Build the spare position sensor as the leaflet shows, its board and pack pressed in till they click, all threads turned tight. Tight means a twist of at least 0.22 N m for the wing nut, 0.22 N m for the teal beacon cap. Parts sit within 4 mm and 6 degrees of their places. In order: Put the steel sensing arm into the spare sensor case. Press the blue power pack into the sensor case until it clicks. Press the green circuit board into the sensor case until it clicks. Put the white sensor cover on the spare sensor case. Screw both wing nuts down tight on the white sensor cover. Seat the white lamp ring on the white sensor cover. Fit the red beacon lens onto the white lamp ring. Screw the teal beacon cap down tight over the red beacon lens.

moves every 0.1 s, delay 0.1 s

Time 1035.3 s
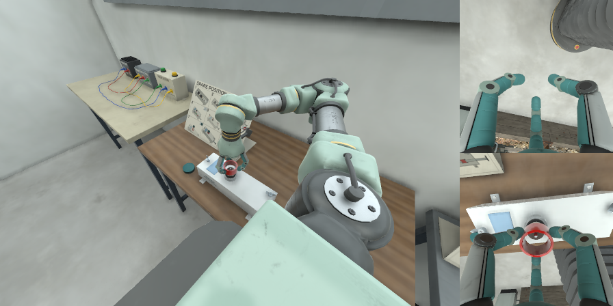C545 R503617348500600500524500403049t500469646i528516646m470517646e573554360 L389611225500600500599500514045t500531647i526485647m474484646e381542156 E454546

R501499500
hold
R501499500
R501499500
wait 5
Ri486493495m513494496
hold
hold
R501508500
R501516500
R501516500
R501509499
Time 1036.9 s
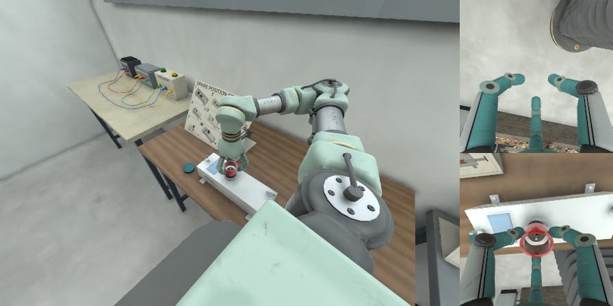C545 R503619348500600500524500403049t500469646i528516646m470517646e573555360 L389611225500600500599500514045t500531647i526485647m474484646e381542156 E454546

hold
hold
hold
hold
R501501500
R501503500
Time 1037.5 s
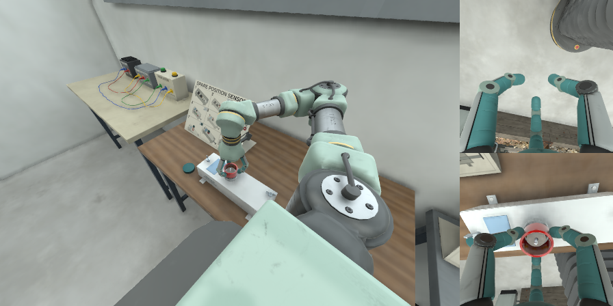C545 R503622348500600500524500403049t500469646i528516646m470517646e573556359 L389611225500600500599500514045t500531647i526485647m474484646e381542156 E454546

R501505500
R501506499
R500506499
R500505499
R500503499
